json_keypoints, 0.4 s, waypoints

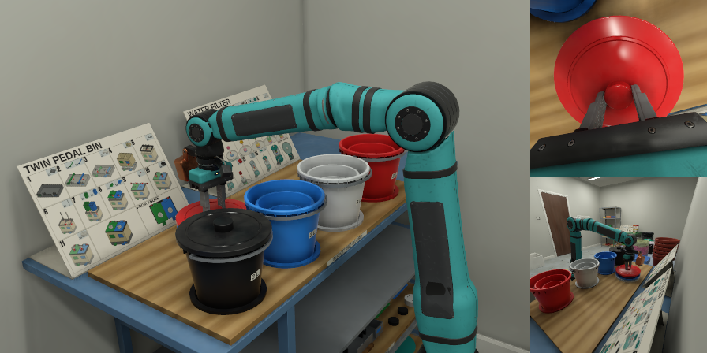R 690 44 91, 0 0 -100, 13 99 0, 42. Camera -248 1043 722, 56 -74 -37, -80 -59 -4
{"arm": {"points": [690.6, 44.0, 211.0, 686.1, 13.0, 91.1, 694.4, 74.5, 91.0]}}

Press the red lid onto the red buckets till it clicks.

{"arm": {"points": [686.3, 34.7, 332.2, 682.8, 10.6, 212.3, 689.6, 58.1, 212.2]}}
